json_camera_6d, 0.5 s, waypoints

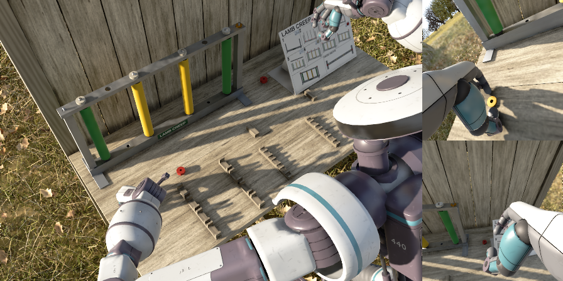R 375 -385 1396, -43 61 67, -17 -78 60, 20, tips 24 30 133, 25 87 136, 9 54 93. L -285 254 1483, 4 61 80, 91 32 -28, 22, tips 24 -28 134, 25 -87 135, 9 -54 93. Base. Camera 1326, -4 -60 -80
{"right": {"position": [0.375, -0.385, 1.396], "rotation": [-0.888, -0.142, -0.437, -0.171, -0.781, 0.601], "gripper": 0.020, "thumb": [0.024, 0.030, 0.133], "index": [0.025, 0.087, 0.136], "middle": [0.009, 0.054, 0.093]}, "left": {"position": [-0.285, 0.254, 1.483], "rotation": [0.421, -0.731, 0.538, 0.907, 0.315, -0.281], "gripper": 0.022, "thumb": [0.024, -0.028, 0.134], "index": [0.025, -0.087, 0.135], "middle": [0.009, -0.054, 0.093]}, "base": [0.000, 0.000, 0.000]}

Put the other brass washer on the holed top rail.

{"right": {"position": [0.375, -0.385, 1.396], "rotation": [-0.888, -0.142, -0.438, -0.171, -0.781, 0.600], "gripper": 0.021, "thumb": [0.024, 0.029, 0.134], "index": [0.025, 0.087, 0.135], "middle": [0.009, 0.054, 0.093]}, "left": {"position": [-0.285, 0.254, 1.483], "rotation": [0.420, -0.733, 0.535, 0.907, 0.313, -0.283], "gripper": 0.015, "thumb": [0.024, -0.034, 0.134], "index": [0.025, -0.082, 0.135], "middle": [0.009, -0.054, 0.093]}, "base": [0.000, 0.000, 0.000]}
